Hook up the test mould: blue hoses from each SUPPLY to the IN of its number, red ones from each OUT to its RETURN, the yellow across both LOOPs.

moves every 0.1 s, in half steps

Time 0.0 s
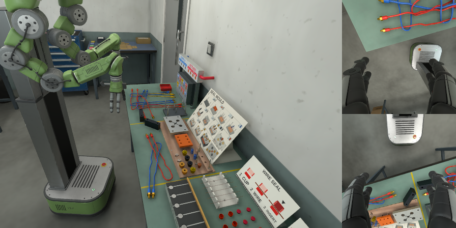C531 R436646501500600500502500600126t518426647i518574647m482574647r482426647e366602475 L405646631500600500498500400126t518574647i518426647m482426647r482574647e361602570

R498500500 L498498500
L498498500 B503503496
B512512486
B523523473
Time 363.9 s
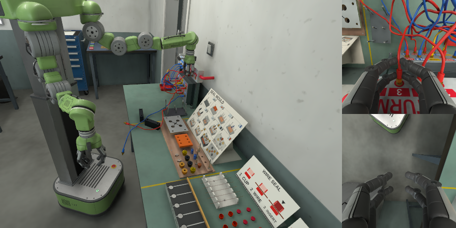C531 R431662401500600500593500536027t518479647i518521646m482522646r482479646e380610458 L543628593501600500473500596001t518507647i518490648m482490646r482512646e466571582

L514496505
L516496503
L518496505
hold
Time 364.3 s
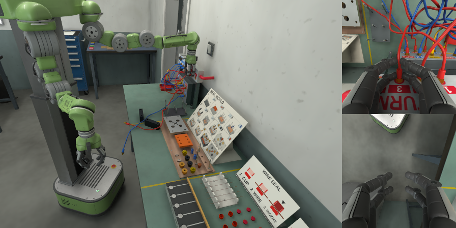C531 R431662401500600500593500536027t518479647i518521646m482522646r482479646e380610458 L545629594500600500473500596002t518507648i518490648m482490646r482513646e469568583

L510494503
hold
hold
hold
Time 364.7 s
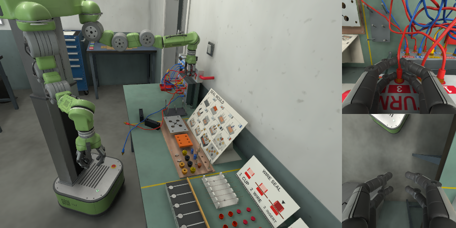C531 R431662401500600500593500536027t518479647i518521646m482522646r482479646e380610458 L545629594500600500473500596002t518507648i518490648m482490646r482513646e469567583

L504494502
L498494500
L494494498
L490494497
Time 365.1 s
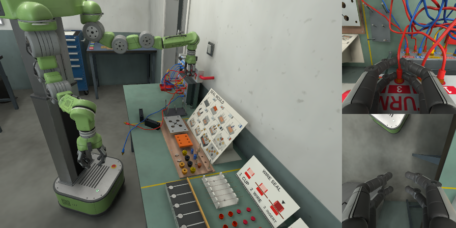C531 R432662402500600500593500536027t518479647i518521646m482522646r482479646e380610458 L545629594501600500473500596002t518507648i518490648m482490646r482513646e468569583

hold
hold
hold
L492496497t500474483i500538475m500533479r500466479
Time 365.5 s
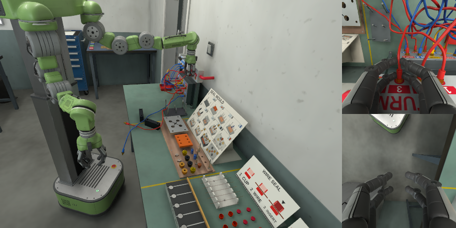C531 R432662402500600500593500536027t518479647i518521646m482522646r482479646e380610458 L545629594501600500473500596001t518507648i518490648m482490646r482513646e467570583

L492496497500498502500t500488492i500521488m500518491r500481491e502502498
Lt500505498i500499497m500498499r500499499
Lt500511500i500491500m500491501r500507501
Lt500511500i500488500m500490501r500507501
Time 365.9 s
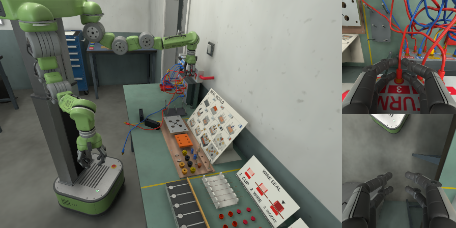C531 R431662402500600500593500536027t518479647i518521646m482522646r482479646e380610458 L544628594500600500472500596011t518515646i518487646m482485646r482516646e467570583

L492496497t500509500m500491501r500507501
Lt500503500i500495500m500496500r500503500
L494494498i500499500m500499500
Re502498498 L490480497500500502500t500499500i500501500m500501500r500499500e500500498
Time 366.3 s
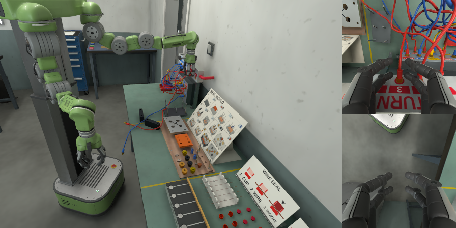C531 R431662401500600500593500536027t518479647i518521646m482522646r482479646e380610458 L543627593500600500472500596024t518520647i518480647m482479646r482520647e467570582

L481468491500502504500e494502496
Re502496498 L470466474500512504500m500501500e489516487
L459474455500524504500e477522477
L448486437500536504500e468524468
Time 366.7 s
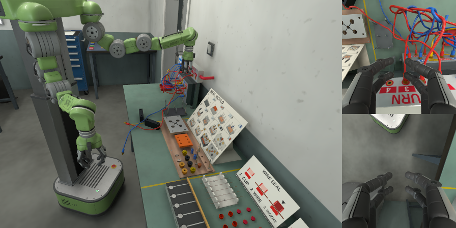C531 R431662402500600500593500536027t518479647i518521646m482522646r482479646e380610458 L537621586498600500485500599023t518520646i518481647m482480647r482519647e464573579

L440494428500542504500
L444502434500538504500
L450508443500536504500
L449514447502540506500
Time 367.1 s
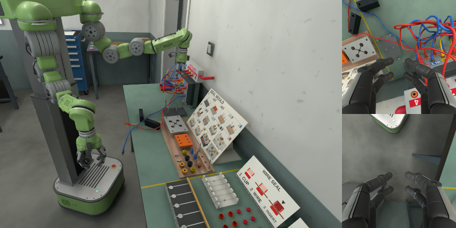C531 R431662401500600500593500536027t518479647i518521646m482522646r482479646e380609458 L525622572496600502514499599023t518520646i518481647m482480647r482519647e454579572

L447518447503546508500
L443522444503548508500
L440524440504548506500
L438524438504548506500
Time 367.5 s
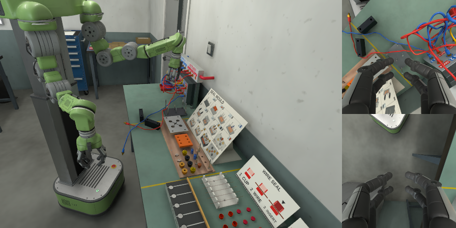C531 R431662401500600500593500536027t518479647i518521646m482522646r482479646e380609458 L515626561494600506544497590023t518520646i518481647m482480647r482519647e445584565

Re502502498 L438524440504548506500e454516473
L440524440504548506500
L440524440504548506500
L440524442504548506500
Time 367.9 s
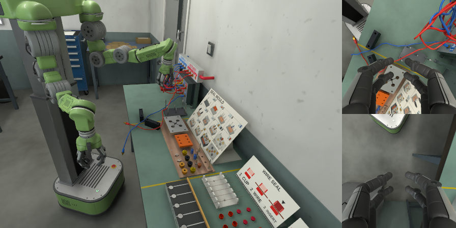C531 R431662401500600500593500536027t518479647i518521646m482522646r482479646e380609458 L500632546494599513577497564023t518520646i518481647m482480647r482519647e434589559

L440524442504548506500
L440524440504548506500
L440524440504546506500
L441526444504546506500
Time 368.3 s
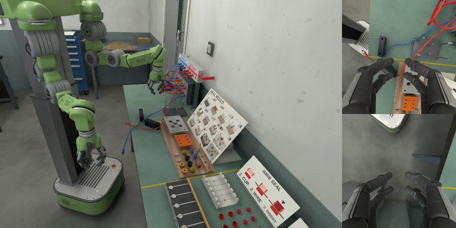C531 R431662401500600500593500536027t518479647i518521646m482522646r482479646e380609458 L489637534495598518593498536023t518520646i518481647m482480647r482519647e424594555

L443530444504546504500
L439542444508544503500
L436550442510542501500
L434556440510544499500e459542485
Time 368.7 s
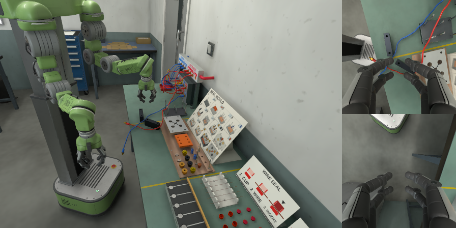C531 R431662401500600500593500536027t518479647i518521646m482522646r482479646e380609458 L474647520502597525600498498023t518520646i518481647m482480647r482519647e415603551

Re502500498 L436558440510544499500e461536485
L436558440512544497500e465528488
Re500498500 L434558440510544497500e465524488
L436558442510544499500
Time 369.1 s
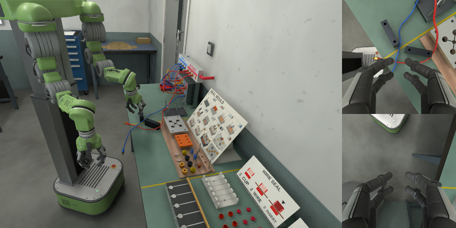C531 R431662401500600500593500536027t518479647i518521646m482522646r482479646e380609458 L460660506514594532593498464023t518520646i518481647m482480647r482519647e407609548

L439556444510544499500
L449548453508540499500
L458546463506534498500
L471556476504522498500
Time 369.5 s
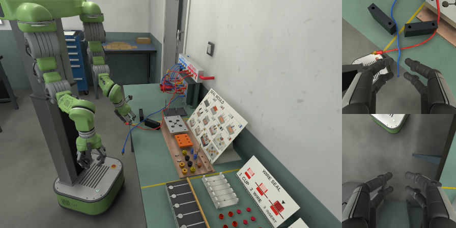C531 R431662401500600500593500536027t518479647i518521646m482522646r482479646e380609458 L451670497524591533581500441023t518520646i518481647m482480647r482519647e402616545

L483560485502510496500
L490550493502506498500
L496534498500504498500
L498516502
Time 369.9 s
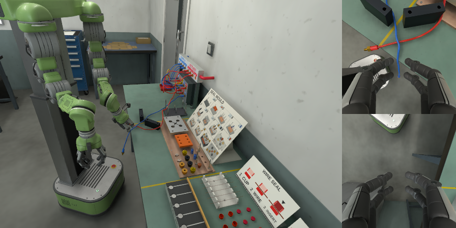C531 R431662401500600500593500536027t518479647i518521646m482522646r482479646e380609458 L449681494528590534577500436023t518520646i518481647m482480647r482519647e401621544

hold
hold
hold
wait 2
L500500504
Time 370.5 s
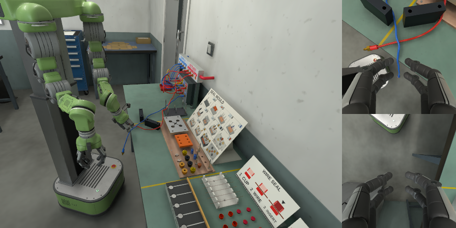C531 R431662401500600500593500536027t518479647i518521646m482522646r482479646e380609458 L449682494528590533577500436023t518520646i518481647m482480647r482519647e401621544

L500500506
hold
hold
L511500517492496507500t500499500i500501500m500501500r500498500
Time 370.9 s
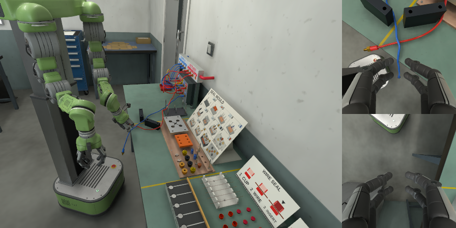C531 R431662401500600500593500536027t518479647i518521646m482522646r482479646e380609458 L449682495527591533577500436023t518520646i518481647m482480647r482519647e400621544

L522502531481490513500t500498499i500503499m500503499r500496499
L528502540475486516500t500492497i500512496m500512496r500487495
L531502544475484518500t500499500i500502500m500502500r500498499
L531502544473484518500t500494498i500509497m500509497r500491497
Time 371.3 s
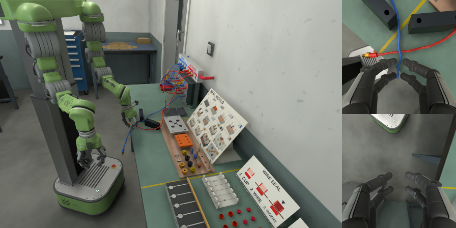C531 R431662401500600500593500536027t518479647i518521646m482522646r482479646e380609458 L455683502514597520583500444011t518515645i518488644m482487644r482511644e402622553

L528504540473484516500t500502502i500496502m500496502r500505503
L520512531481488513500t500498500i500503499m500503499r500498500
L515520523487492509500t500503502i500495502m500495502r500506502
L507526514494496506500
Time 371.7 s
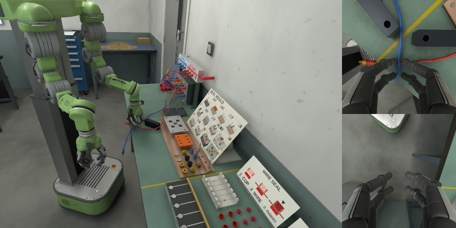C531 R431662401500600500593500536027t518479647i518521646m482522646r482479646e380609458 L460686509501600504588501452012t518515646i518487645m482486645r482513646e402624558

L501524508496496502500
L500514504
hold
hold
hold
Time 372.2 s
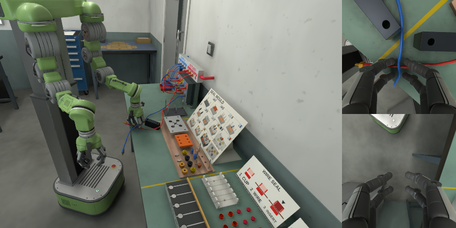C531 R431662401500600500593500536027t518479647i518521646m482522646r482479646e380609458 L460689509501600503589500454016t518517647i518484646m482484646r482516646e402625559

L500494502t500495500i500504500m500504500r500496500
L500488502
Lt500495500i500504500
Lt500495500i500504500m500504500r500496500
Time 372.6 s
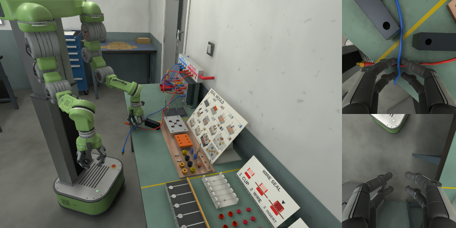C531 R431662401500600500593500536027t518479647i518521646m482522646r482479646e380609458 L460688509501600503589500454008t518512647i518487646m482487646r482513646e402625559

Lt500495500i500504500m500504500r500496500
L500496502t500495500i500504500m500504500r500496500
L500482502t500494500i500505500m500504500r500495500
L502468504498500500500t500493499i500506500m500505500r500495500
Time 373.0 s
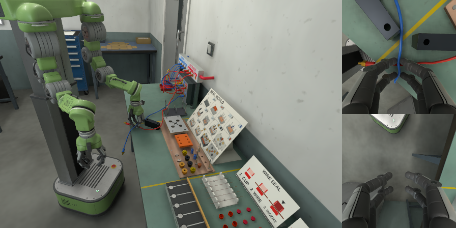C531 R431662401500600500593500536027t518479647i518521646m482522646r482479646e380609458 L460686509501600503589500454004t518509648i518489647m482489647r482510647e402624559

L502456506496500502500t500492499m500506500r500494500
L503446508492500503500t500497498i500503499m500507499r500493499
L505436510488498505500m500509499r500492499
L505428512488496507500t500494497i500505498m500505498
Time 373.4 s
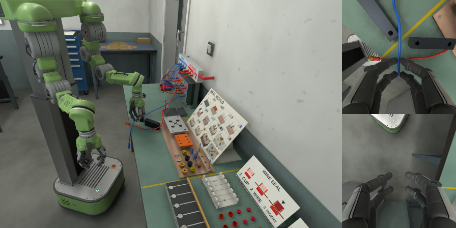C531 R431662401500600500593500536027t518479647i518521646m482522646r482479646e380609458 L461673511499600496589499455004t518509648i518489648m482490649r482509649e402620561

L505426512485496509500t500486494i500516493m500516492r500484492
L505426512485498509500t500478490i500526487m500527485r500474485
L507426512485498509500t500473485i500534480m500535478r500467478
L507428510485496509500t500474486r500467479e514470503
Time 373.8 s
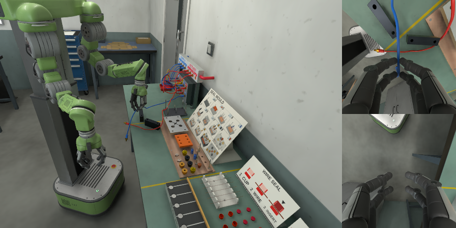C531 R431662401500600500593500536027t518479647i518521646m482522646r482479646e380609458 L463656513492598484590500457002t518507648i518489648m482490649r482509648e403613562

L509436509486496507500m500534479e516478501
Re502504498 L514446505486492507500e518484499
Re502504498 L516464501490480505500e516496499
L516480497496470502500
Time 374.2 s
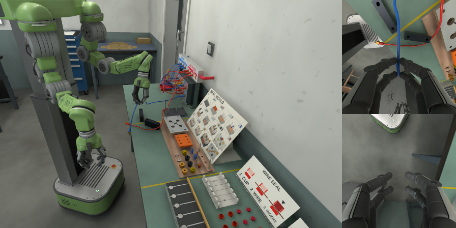C531 R431662401500600500593500536027t518479647i518521646m482522646r482479646e380610458 L466646513491596474594500467002t518507648i518489648m482490648r482509648e406610562

L516488495500466500500
L516490493500466500500
L516494493498466500500
L518498493498466500500
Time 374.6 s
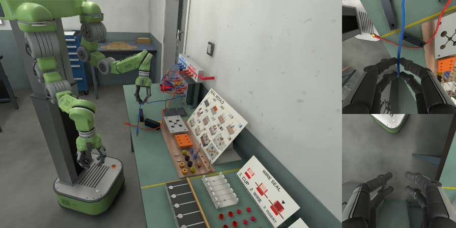C531 R431662401500600500593500536027t518479647i518521646m482522646r482479646e380610458 L471645511498596472600500493002t518507648i518489648m482490648r482509648e407610562

L520500493498466500500
L521500491498466498500
L519498491498466498500
L518498493498466500500
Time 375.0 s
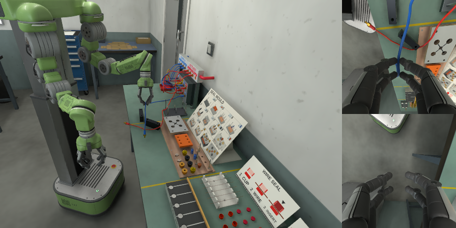C531 R431662401500600500593500536027t518479647i518521646m482522646r482479646e380610458 L476645509505596472598500519002t518507648i518489648m482490648r482509648e408611561

L516498493498468500500
L512498495498474498500
L506498498500486498500
L500498500500496500500
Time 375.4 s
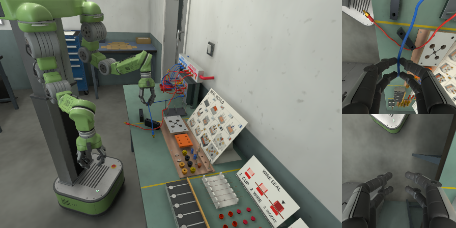C531 R431662401500600500593500536027t518479647i518521646m482522646r482479646e380610458 L478645508510596473594500534002t518507648i518489648m482490648r482509648e408611560

hold
hold
hold
hold
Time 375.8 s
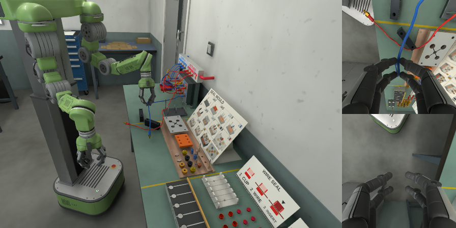C531 R431662401500600500593500536027t518479647i518521646m482522646r482479646e380610458 L478645508510596473594500534002t518507648i518489648m482490648r482509648e408611560

hold
hold
hold
hold
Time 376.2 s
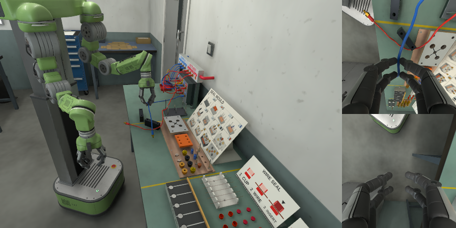C531 R431662401500600500593500536027t518479647i518521646m482522646r482479646e380610458 L478645508510596473594500534002t518507648i518489648m482490648r482509648e408611560

hold
hold
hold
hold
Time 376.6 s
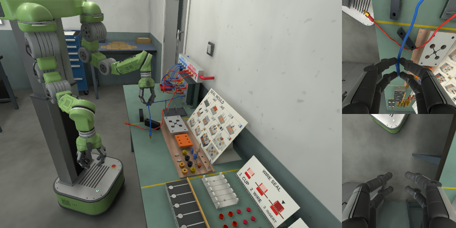C531 R431662401500600500593500536027t518479647i518521646m482522646r482479646e380610458 L478645508510596473594500533002t518507648i518489648m482490648r482509648e408611560

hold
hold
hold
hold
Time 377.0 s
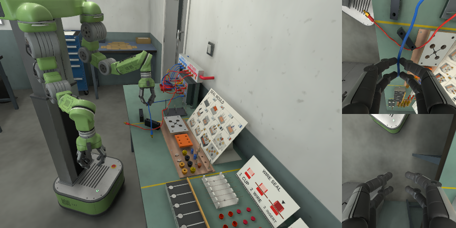C531 R431662401500600500593500536027t518479647i518521646m482522646r482479646e380610458 L478645508510596473594500533002t518507648i518489648m482490648r482509648e408611560

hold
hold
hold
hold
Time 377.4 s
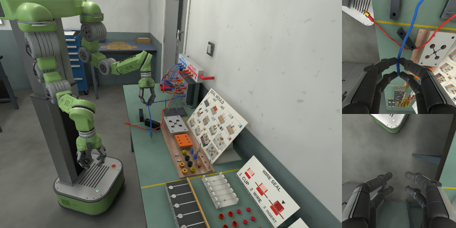C531 R431662401500600500593500536027t518479647i518521646m482522646r482479646e380610458 L478645508510596473594500533002t518507648i518489648m482490648r482509648e408611560

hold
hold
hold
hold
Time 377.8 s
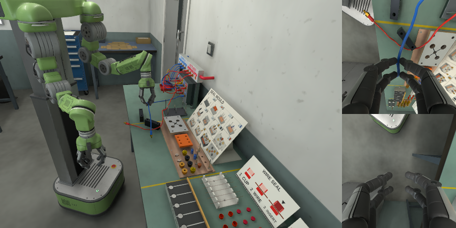C531 R431662401500600500593500536027t518479647i518521646m482522646r482479646e380610458 L478645508510596473594500533002t518507648i518489648m482490648r482509648e408611560

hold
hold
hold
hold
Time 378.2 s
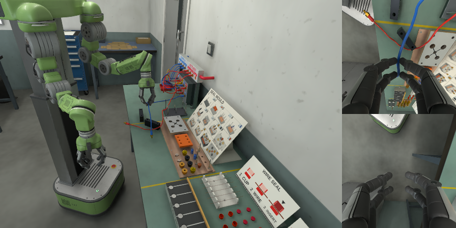C531 R431662401500600500593500536027t518479647i518521646m482522646r482479646e380610458 L478645508510596473594500533002t518507648i518489648m482490648r482509648e408611560

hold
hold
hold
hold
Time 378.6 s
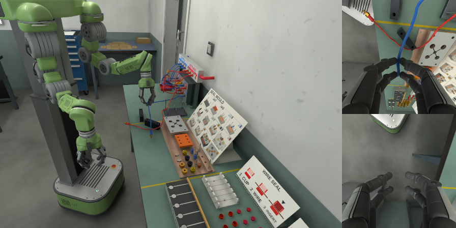C531 R431662401500600500593500536027t518479647i518521646m482522646r482479646e380610458 L478645508510596473594500533002t518507648i518489648m482490648r482509648e408611560

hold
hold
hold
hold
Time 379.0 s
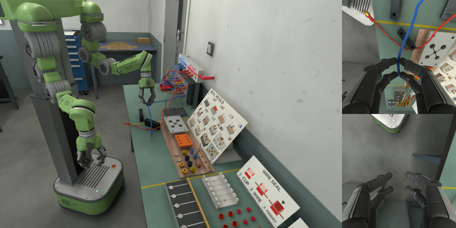C531 R431662401500600500593500536027t518479647i518521646m482522646r482479646e380610458 L478645508510596473594500533002t518507648i518489648m482490648r482509648e408611560

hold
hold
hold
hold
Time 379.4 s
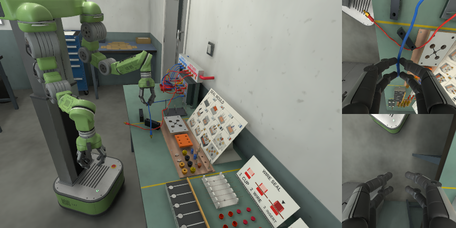C531 R431662401500600500593500536027t518479647i518521646m482522646r482479646e380610458 L478645508510596473594500533002t518507648i518489648m482490648r482509648e408611560

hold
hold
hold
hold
